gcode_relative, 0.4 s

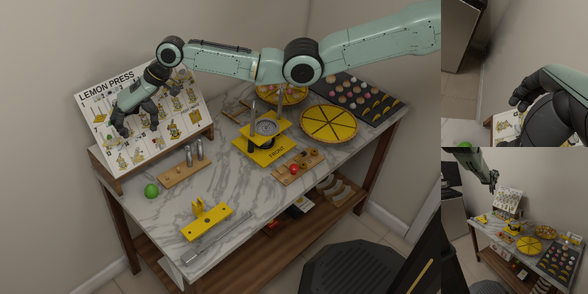R 656 579 307, 0 0 -100, 46 89 0, 62, tips 20 16 148, 30 96 150, 9 97 150, -13 49 80. Base. Camera -173 969 1116, 54 -46 -71, -66 -75 -1

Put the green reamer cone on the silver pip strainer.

G91 G1 X-0.1 Y0.2 Z-37.3 A0.0 B0.0 C0.0 S62.2
